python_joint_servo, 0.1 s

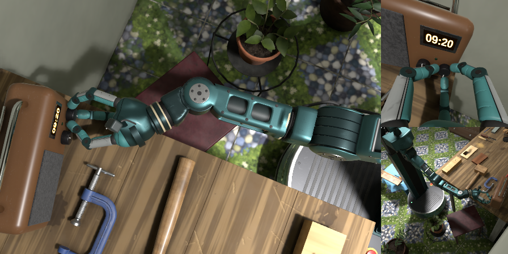R joints -6 46 46 87 -45 24, 817 176 57, 95 22 -22, 16 -95 -26, 26, tips 0 -20 151, 19 11 152, -19 11 152. Torso joints 443. Camera 571 227 822, 4 -15 -99, -92 -38 2
arm.servo_j([-0.107, 0.801, 0.811, 1.521, -0.792, 0.411])
arm.gripper.move(0.026)
arm.move_thumb(0.000, -0.020, 0.151)
arm.move_index(0.019, 0.011, 0.152)
arm.move_middle(-0.019, 0.011, 0.152)
torso.move(0.443)

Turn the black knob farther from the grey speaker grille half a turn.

arm.servo_j([-0.107, 0.787, 0.844, 1.497, -0.793, 0.433])
arm.move_middle(-0.019, 0.011, 0.153)
